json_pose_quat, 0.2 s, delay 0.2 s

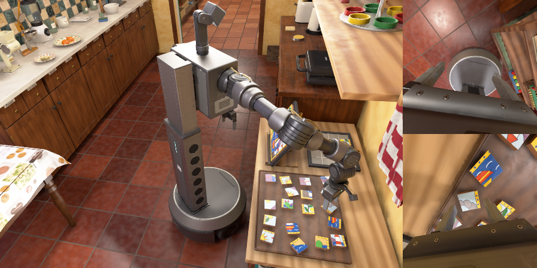R 188 -757 771, 0 0 -100, -100 -5 0, 63. L 295 116 643, 0 0 -100, 0 -100 0, 110. Base. Camera -652 -1136 1826, 39 68 -63, 83 -55 -7
{"right": {"position": [0.188, -0.757, 0.771], "rotation": [0.002, -0.726, 0.688, 0.001], "gripper": 0.063}, "left": {"position": [0.295, 0.116, 0.643], "rotation": [0.000, -1.000, 0.000, 0.000], "gripper": 0.110}, "base": [0.000, 0.000, 0.000]}

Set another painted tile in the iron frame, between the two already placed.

{"right": {"position": [0.189, -0.756, 0.767], "rotation": [0.002, -0.724, 0.690, 0.001]}, "left": {"position": [0.294, 0.116, 0.643]}}
